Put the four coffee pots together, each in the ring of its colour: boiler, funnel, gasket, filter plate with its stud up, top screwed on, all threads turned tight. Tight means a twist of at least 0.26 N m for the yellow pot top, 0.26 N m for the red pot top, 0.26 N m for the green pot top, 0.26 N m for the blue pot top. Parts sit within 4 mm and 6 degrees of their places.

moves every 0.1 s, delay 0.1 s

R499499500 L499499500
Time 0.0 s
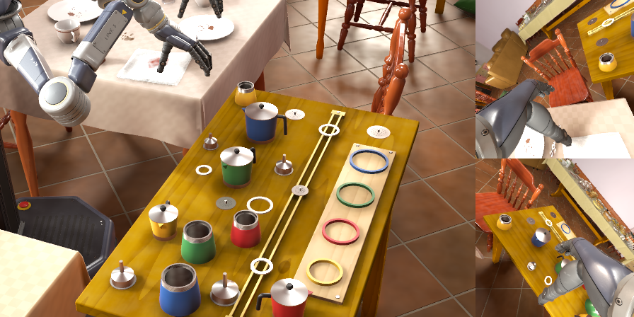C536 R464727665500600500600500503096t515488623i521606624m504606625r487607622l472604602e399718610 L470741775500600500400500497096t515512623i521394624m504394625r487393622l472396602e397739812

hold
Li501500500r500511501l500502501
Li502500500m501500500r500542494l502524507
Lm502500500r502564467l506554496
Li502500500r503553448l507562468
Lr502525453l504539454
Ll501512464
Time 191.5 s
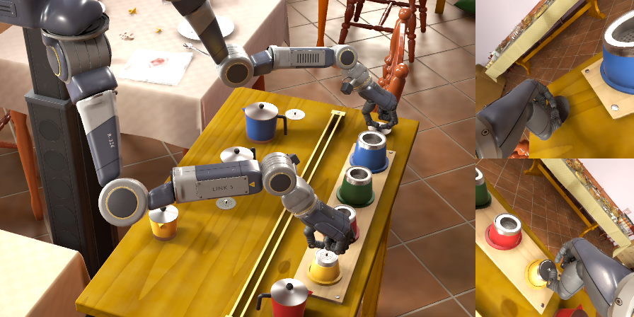C536 R545767539500600500600500493005t518532606i518562608m506543574r490541566l478538559e442724528 L598782681506600498404506527000t518463606i519447608m507456566r490460559l479460553e494731676

L490453474500507500500
L485463457500507500500r499499499l500499499e493505494
L481478445500507500500
L480488441500508500500
L480495443499508499500
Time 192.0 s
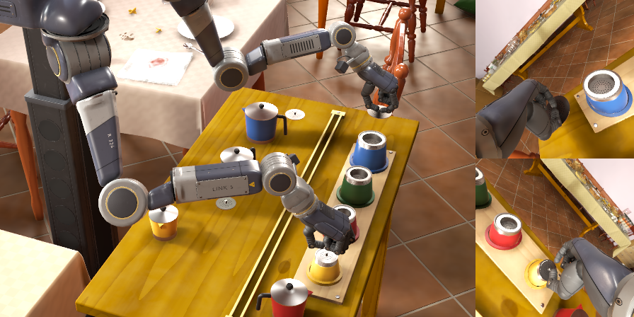C536 R545767539500600500600500493005t518532606i518562608m506543574r490541566l478538559e442724528 L592762665507600498408507538000t517463606i519447608m507455564r490458557l478459552e491733674

L483499450499507499500
L488505466500506500500
L493509484500504500500
L497508495
hold
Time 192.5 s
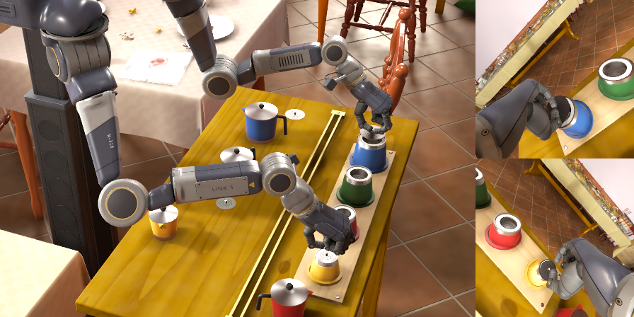C536 R545767539500600500600500493005t518532606i518562608m506543574r490541566l478538559e442724528 L585763643507600497413508548000t517463606i519447608m507455564r490458557l478458551e486736669

hold
hold
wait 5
L500502501502501498500
L500504502503501497500
L499505501503500498500
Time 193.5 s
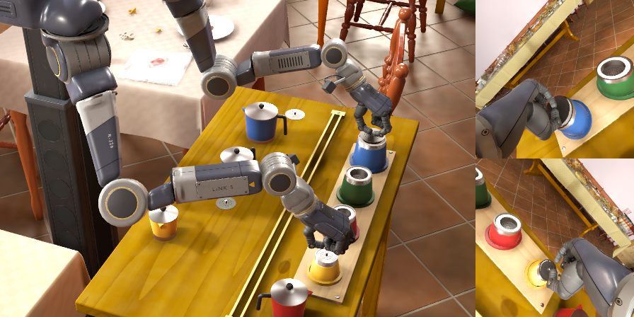C536 R545767539500600500600500493005t518532606i518562608m506543574r490541566l478538559e442724528 L585764642508600498413509549000t517463606i519447608m507455564r490458557l478458551e486736669

L499504500
hold
L499501499500500499500t501497499i500503499
Lt500499500i500501500
Lt500501500i500499500
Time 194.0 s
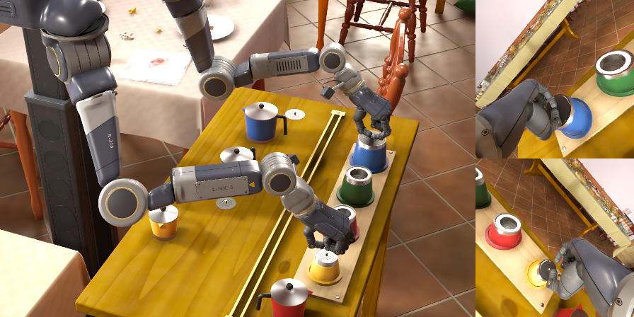C536 R545767539500600500600500493005t518532606i518562608m506543574r490541566l478538559e442724528 L585766643510599500414509549000t518463606i519447608m507455564r490458557l478458551e484736669

Lt500502500i500498500
Lt500503499i500497499
Lt500505500i500496500
Li499494500m500501505r500502503l500501501
Lt500501501i499495500m500501507r500502506l501503503
L499499500500500501500m500501507l501502505
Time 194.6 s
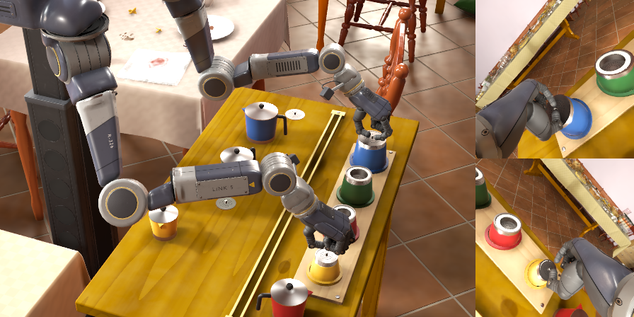C536 R545767539500600500600500493005t518532606i518562608m506543574r490541566l478538559e442724528 L585766642511599500414509550005t517468606i519442608m507456565r490458557l478459552e484736669

L500494500500500504500m500500505
L500489500500500506500m500500504r500500502l500500502
L500487501500500506500r500500502l500500502
L500489501500500506500
Lr500500502
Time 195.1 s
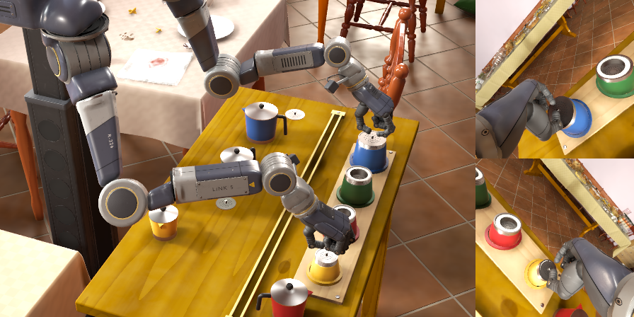C536 R545767539500600500600500493005t518532606i518562608m506543574r490541566l478538559e442724528 L585763642504600500413503550005t517468606i518438608m507457574r490460563l478461557e489735669

L499497500r500500502l501500502
hold
hold
hold
R499495500 L499495500
R499491500 L499491500
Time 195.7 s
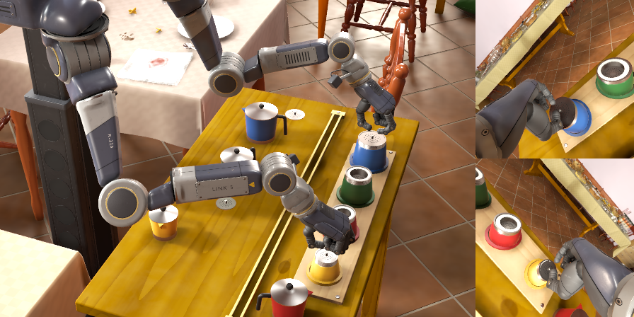C536 R545767539500600500600500493005t518532606i518562608m506543574r490541566l478538559e442724528 L585761642500600500413500549005t517468606i518438608m507457574r490460566l479461559e491734669

R499490500 L499490501
R499493500 L499492501
R499496500
R499498501 L499498500
hold
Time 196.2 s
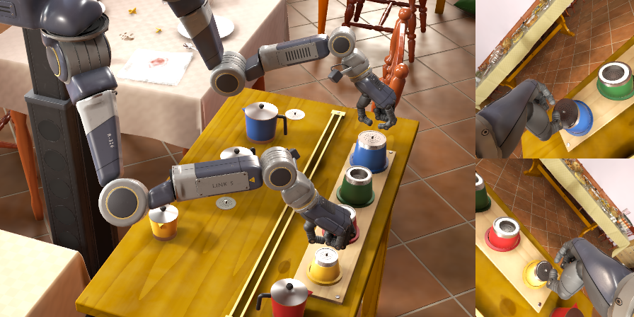C536 R545763539500600500600500493005t518532606i518562608m506543574r490541566l478538559e442723527 L585758643500600500413500549005t517468606i518438608m507457574r490460566l479461559e492733669

hold
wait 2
B493506500
B482517500
L498499503499500500500 B471528500
B465533500
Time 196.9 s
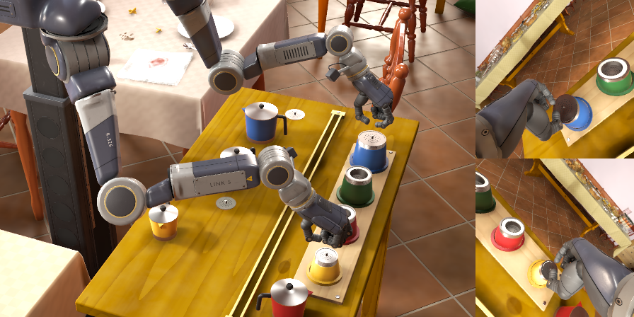C536 R543764543499600500600501492005t518532606i518562608m506543574r490541566l478538559e440723531 L582758647500600501413500550005t517468606i518438608m507457574r490460566l479461559e490733673

B464534500
B469529500
B479520500
B491508500
hold
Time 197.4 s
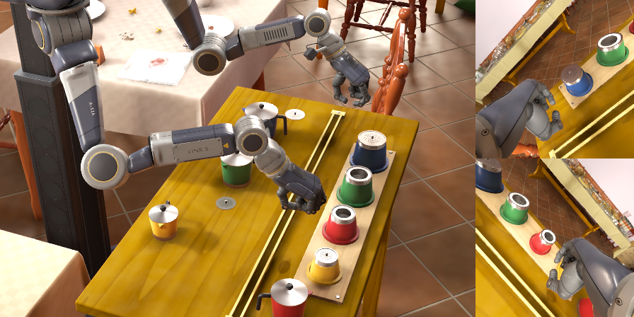C536 R532762566500600499600500493005t518532606i518562608m506543574r490541566l478538559e431723552 L572757669500600499413501549005t517468606i518438608m507457574r490460566l479461559e480733694

hold
hold
hold
hold
hold
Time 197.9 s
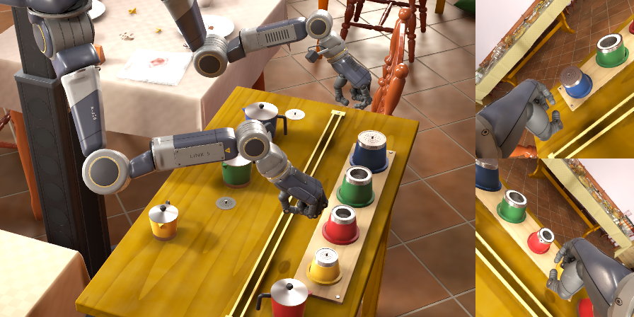C536 R533763564500600500600500493005t518532606i518562608m506543574r490541566l478538559e430723552 L573758667500600500413500550005t517468606i518438608m507457574r490460566l479461559e480733694

hold
hold
hold
R491502507
R481506516500499499500
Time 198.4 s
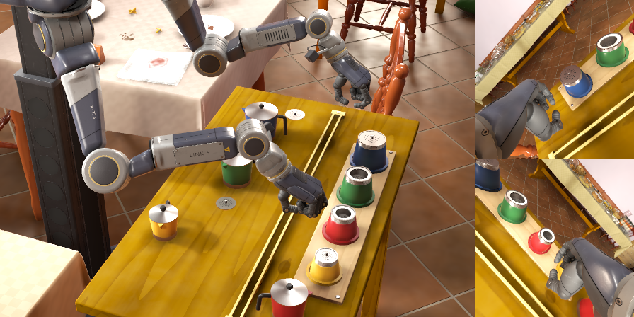C536 R533763564500600500600500493005t518532606i518562608m506543574r490541566l478538559e430723552 L573758667500600500413500550005t517468606i518438608m507457574r490460566l479461559e480733694

R470511526
R462514533500499499500
R457516538500498498500e458526537
R457516538e456524548
R467512530500499499500e467517548
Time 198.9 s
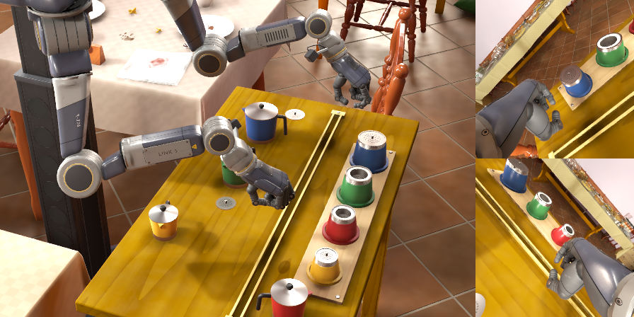C536 R515770580503600500600497495005t518532606i518562608m506543574r490541566l478538559e414735565 L573758668500600500413500550005t517468606i518438608m507457574r490460566l479461559e480733694

R478508520e478510542
R485505514500499500500e485503518
R485505513e487497489
R483506512e487493473
R480508515500499499500e487490469
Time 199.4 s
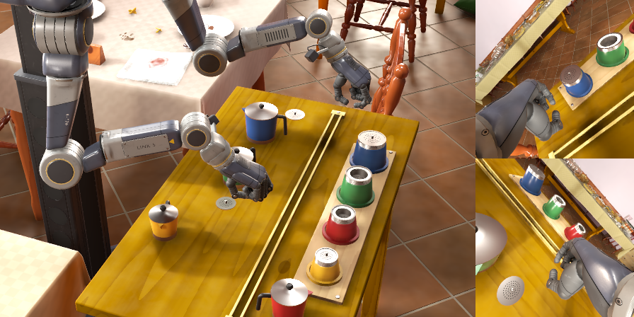C536 R504774591504600500600496496005t518532606i518562608m506543574r490541566l478538559e401739580 L573758668500600500413500550005t517468606i518438608m507457574r490460566l479461559e480733694

R473511523e485487466
R468515528500499499500
R475516522e492489478
R486513512500499500500e500492484
R494508505e502496491
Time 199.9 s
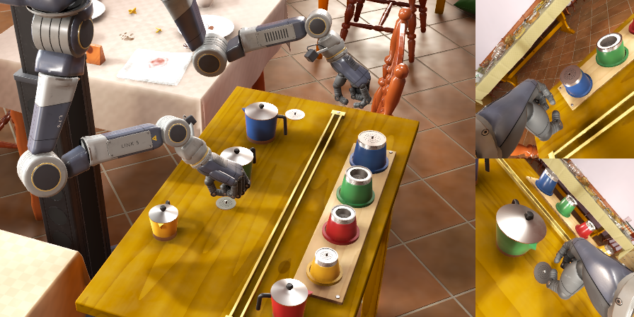C536 R492781601506600499600494497005t518532606i518562608m506543574r490541566l478538559e394733564 L573757668500600500413500549005t517468606i518438608m507457574r490460566l479461559e480733694

R498502502501499500500
hold
hold
hold
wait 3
R499501500
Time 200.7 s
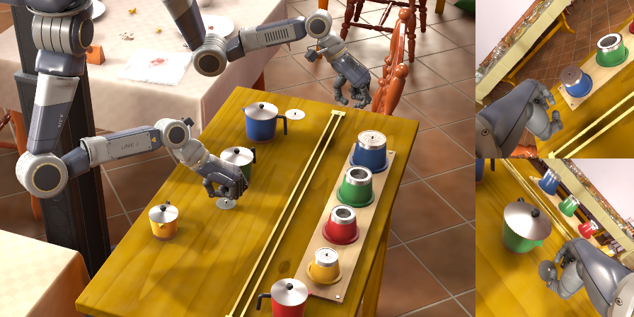C536 R491782602506600500600494498005t518532606i518562608m506543574r490541566l478538559e394731561 L573758668500600500413500550005t517468606i518438608m507457574r490460566l479461559e480733694

R499507500
R499512500
R499513501
R500509500
R500505500
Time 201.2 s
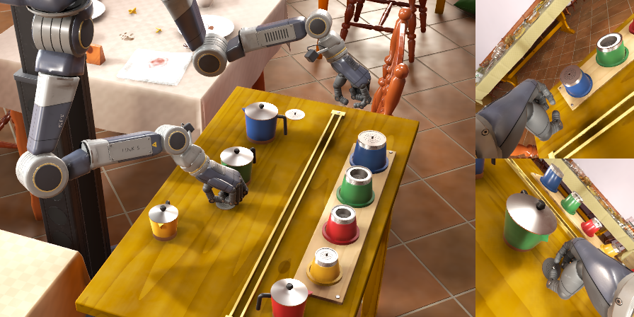C536 R491787602506600500600494498005t518532606i518562608m506543574r490541566l478538559e394732562 L573758668500600500413500550005t517468606i518438608m507457574r490460566l479461559e480733694

R499501500
hold
Rt500503500i500496500
Rt500504500i500495500
Ri500495500
Ri501495500
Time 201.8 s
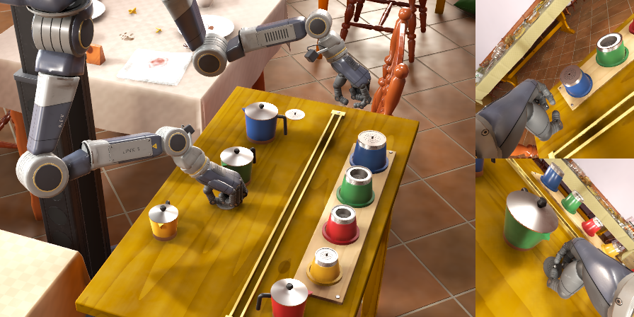C536 R491788602506600500600494498001t518535606i518559608m506543574r490541566l478538559e394732562 L573758668500600500413500550005t517468606i518438608m507457574r490460566l479461559e480733694

Ri501495500
Rt500501500i501495500
Rt500498500i500500499
Rt500501499i500499499m500500498r500500499l501501499
Rt500503498i500498498m500500497r500500497l501501497
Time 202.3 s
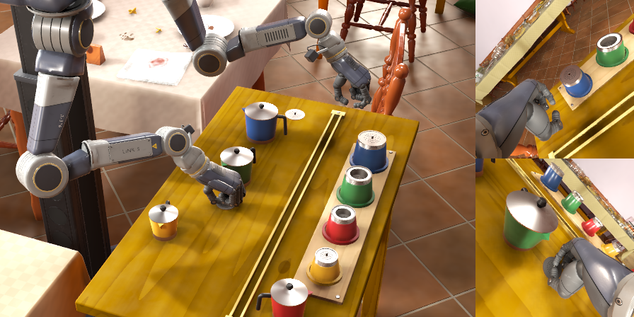C536 R491788602506600500600494498000t518536606i519554608m506543574r490541566l478538559e394732562 L573758668500600500413500550005t517468606i518438608m507457574r490460566l479461559e480733694

hold
Rt500503499i500497499m500500497r500500497
Rm500500497r500500497l500500498
Rm500500497l500500498
R500498500t501503499i501497499m500500497r500500497l500501498 L498500502
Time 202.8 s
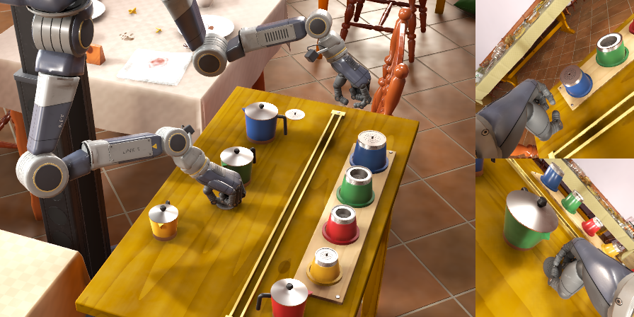C536 R491788602506600500600494498000t517537605i519554607m506543570r490541562l479539555e394732562 L573758668500600500413500550005t517468606i518438608m507457574r490460566l479461559e480733694

R502491499m500500497r500500497l501501498 L493503507500501500500
R507482497t501504499m500500497l500501498 L486508514500502499500
R522477491499500499500 L478513524499504499500
R536478484499501499500i500496498m500501498r500501498l500501499e518516529 L473517531499505499500
R537483484e520518537 L474517530499504499500
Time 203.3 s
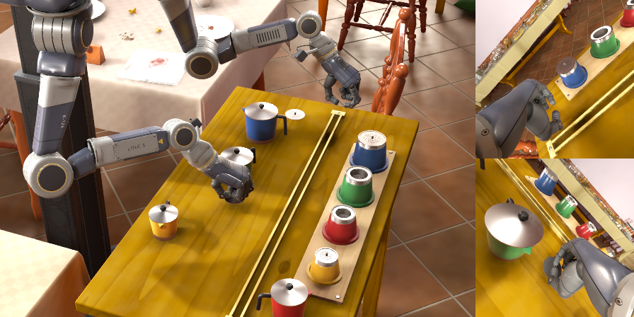C536 R498780599507600499600493498000t518537606i520554608m506544566r490541558l478541553e397733563 L566762675501600499415502553005t517468606i518438608m507457574r490460566l479461559e474736696

R531488485500501500500e522511526 L477515526499503499500
R528490486m500501499r499501499l500500499e527501501 L479513523500503499500
R534489483e538490474 L476515527500504500500
R544485478500501499500e549481461 L469520533500505500500
R552481476500502498500e554475464 L467522536499505499500
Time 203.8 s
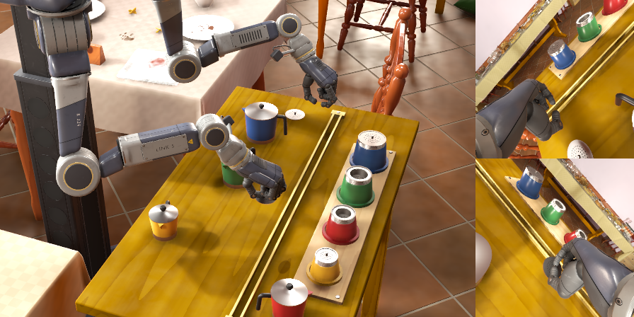C536 R517774590506600499600494497000t518537606i519554608m506545564r490542557l478541551e412736568 L553771691503600498419504559005t517468606i518438608m507457574r490460566l479461559e461740697

R554480477e553472473 L469522534499505499500
R553480477e550470482 L477519526499505499500
R553481477500501499500e548469489 L486516515500504499500
R550487477e544470495 L494511507500502500500
R545495478500502498500e538474501 L498505502500501500500
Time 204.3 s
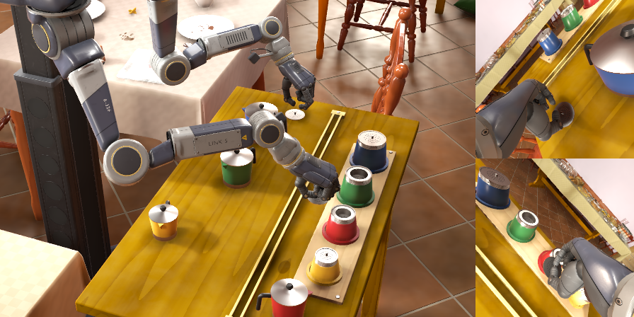C536 R547764578507600499600493495000t518537606i519554608m506545564r489542557l478541551e440721555 L541782704505600496425506565005t517468606i518438608m507457574r490460566l479461559e452741696

R532503483
R514512491
R501513497
R497507499
hold
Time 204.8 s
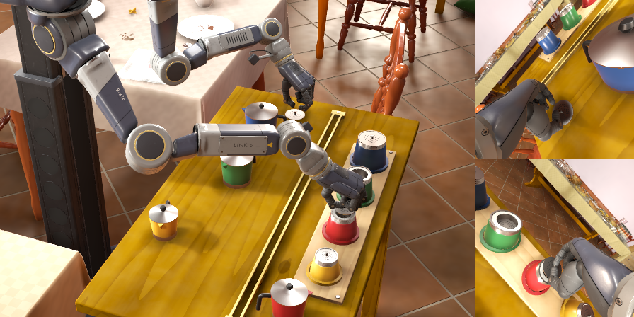C536 R558767572508600499599492493000t518537606i519554608m506545564r489542557l478541551e452713557 L541782704505600496425506566005t517468606i518438608m507457574r490460566l479461559e452741696

hold
hold
R499500500
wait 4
R498502500503500500500
R498505500506500500500
